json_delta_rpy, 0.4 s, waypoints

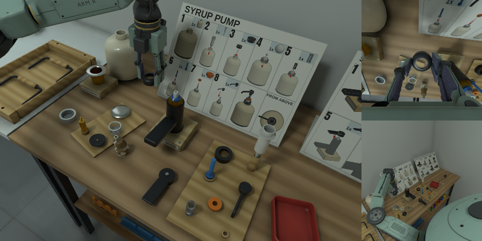R 816 -5 132, 0 0 -100, 25 -97 0, 46. Camera 384 -428 589, 56 39 -73, 62 -78 5

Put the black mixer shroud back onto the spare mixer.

{"arm": {"position": {"x": -23.2, "y": -81.7, "z": 62.7}, "rotation": {"roll": 0.3, "pitch": 0.3, "yaw": -2.5}, "grip": 0.31}}
